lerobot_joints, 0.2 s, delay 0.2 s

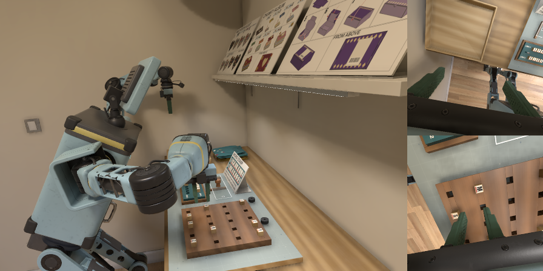R joints 131 56 -92 123 99 -93 -21, 424 -237 107, -1 0 -100, 100 -2 -1, 32. L joints 37 134 16 104 139 -98 21, 358 394 352, 0 0 -100, 0 -100 0, 110. Torso joints 366. Base. Camera 326 -1093 554, 14 96 -24, 98 -16 -8
{"right_j1.pos": 130.7, "right_j2.pos": 55.6, "right_j3.pos": -91.7, "right_j4.pos": 123.1, "right_j5.pos": 99.5, "right_j6.pos": -92.6, "right_j7.pos": -21.1, "right_grip.pos": 29, "left_j1.pos": 37.4, "left_j2.pos": 134.2, "left_j3.pos": 15.6, "left_j4.pos": 104.3, "left_j5.pos": 139.1, "left_j6.pos": -97.6, "left_j7.pos": 21.2, "left_grip.pos": 100, "t1.pos": 366.3, "forward.pos": 0.0, "left.pos": 0.0, "turn_left.pos": 0.0}

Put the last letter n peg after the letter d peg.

{"right_j1.pos": 128.8, "right_j2.pos": 67.8, "right_j3.pos": -91.8, "right_j4.pos": 119.1, "right_j5.pos": 96.3, "right_j6.pos": -94.2, "right_j7.pos": -37.2, "right_grip.pos": 29, "left_j1.pos": 37.3, "left_j2.pos": 134.2, "left_j3.pos": 15.5, "left_j4.pos": 104.4, "left_j5.pos": 139.0, "left_j6.pos": -97.6, "left_j7.pos": 21.2, "left_grip.pos": 100, "t1.pos": 366.6, "forward.pos": 0.0, "left.pos": -0.1, "turn_left.pos": 0.0}
